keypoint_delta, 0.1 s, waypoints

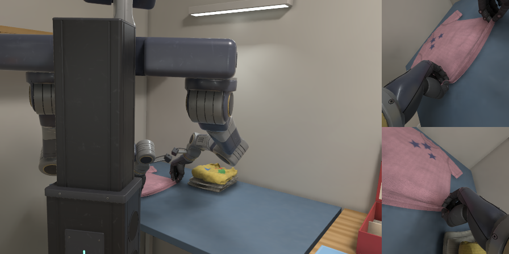R -43 472 1410, -2 100 3, -62 -3 78, 0, tips 17 46 117, 20 60 122, 4 63 122, -13 66 121, -28 68 109. L -193 471 1216, -2 100 3, 48 3 -87, 0, tips 17 -48 117, 20 -61 123, 4 -63 123, -12 -67 122, -28 -68 109. Base. Camera 484, 1 16 99, 100 -4 0

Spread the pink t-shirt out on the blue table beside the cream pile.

R500502503497500502503500494t501510496i500491497m500495499r500495500l501496500 L500502500500500500500500500t501492497i500509498m500504499r500505500l500505500 B500500500
